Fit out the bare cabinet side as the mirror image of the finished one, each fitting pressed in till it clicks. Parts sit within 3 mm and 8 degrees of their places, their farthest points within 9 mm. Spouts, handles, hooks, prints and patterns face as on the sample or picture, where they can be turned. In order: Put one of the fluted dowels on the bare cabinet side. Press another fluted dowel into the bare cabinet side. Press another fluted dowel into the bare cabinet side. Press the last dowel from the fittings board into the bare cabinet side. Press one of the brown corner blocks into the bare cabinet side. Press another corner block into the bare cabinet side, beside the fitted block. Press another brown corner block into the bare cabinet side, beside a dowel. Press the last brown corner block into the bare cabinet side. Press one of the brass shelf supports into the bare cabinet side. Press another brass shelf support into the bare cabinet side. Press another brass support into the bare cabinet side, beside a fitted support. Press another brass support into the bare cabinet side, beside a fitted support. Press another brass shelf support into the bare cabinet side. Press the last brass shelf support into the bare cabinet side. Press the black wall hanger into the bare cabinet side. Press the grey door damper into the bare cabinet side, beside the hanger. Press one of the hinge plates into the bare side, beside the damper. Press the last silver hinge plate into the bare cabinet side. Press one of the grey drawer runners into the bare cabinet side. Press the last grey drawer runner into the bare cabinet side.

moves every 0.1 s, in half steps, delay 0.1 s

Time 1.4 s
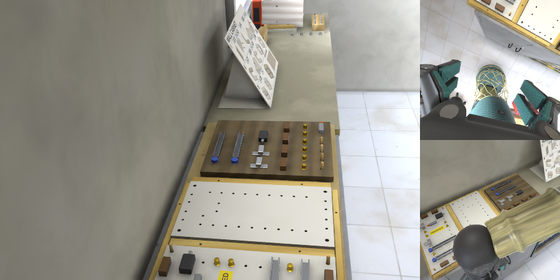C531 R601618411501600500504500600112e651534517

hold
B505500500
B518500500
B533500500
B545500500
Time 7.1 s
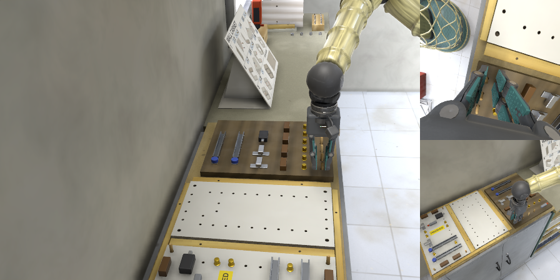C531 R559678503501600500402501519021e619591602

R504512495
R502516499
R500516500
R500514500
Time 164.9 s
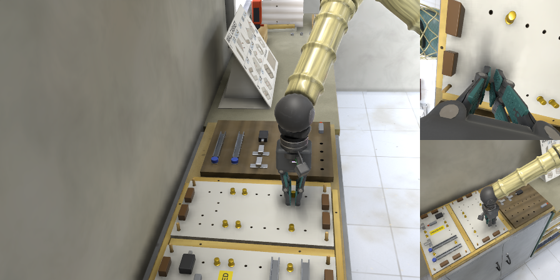C531 R536683475501600500402501518010e597570562

R500492500
hold
hold
hold
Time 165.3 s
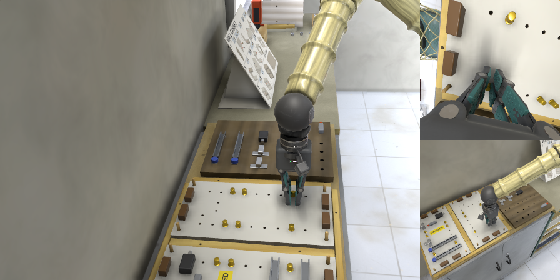C531 R536683475501600499402501518010e597570563

hold
R500496500500500500510
R500496500500500500509
hold
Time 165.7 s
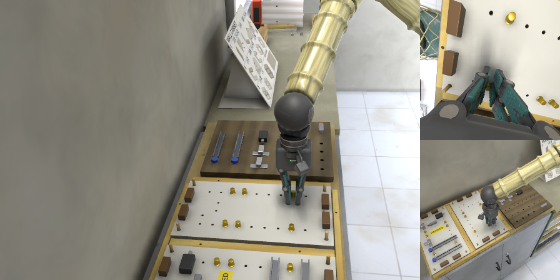C531 R536683475501600499402501518016e597570563

hold
R500498500
R500486500
R501472502e508496507
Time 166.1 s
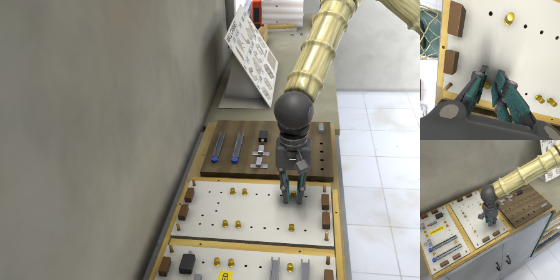C531 R536682475501600499402501518019e597570563

R501464504e514494512
R498462514500500500521e518492514
R495468534e522496526
R493478555e525504541
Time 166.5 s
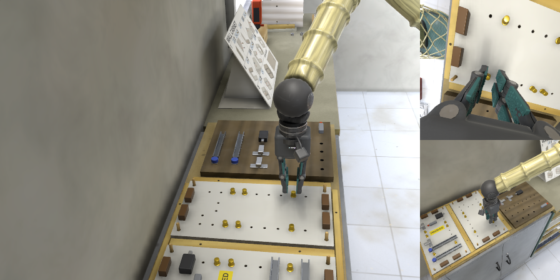C531 R536674478501600499402501518027e601568566

R488488578e530514555
R484494593e535520561
R484498599e535522561
R485500598e536522558
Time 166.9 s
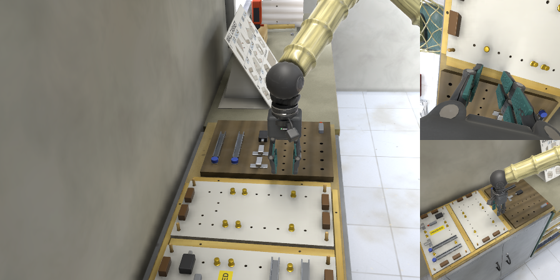C531 R533672495501600499402501518040e608571577

R485500598e536524556
R485500598e535526551
R484500599e534526549
R484498599503500500500e533526545
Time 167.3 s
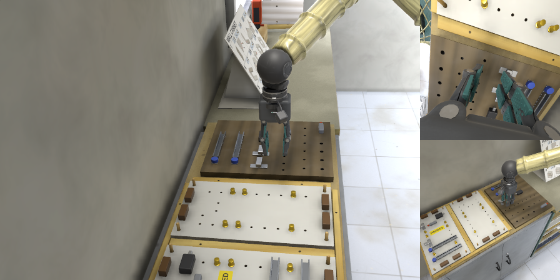C531 R530672517501600499402501518040e616576590

R485500598e534524542
R487502597e531526539
R487504587e525524534
R489510573e517522527
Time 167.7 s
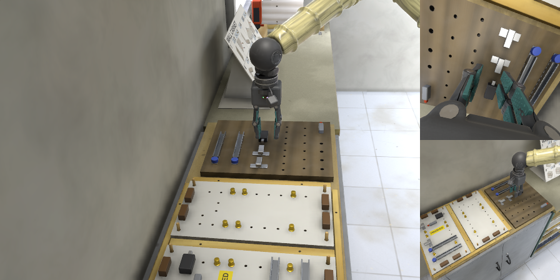C531 R527672539501600499402501518040e624582600

R491512552e510516517
R493512535e506512511
R497512520
R500510507
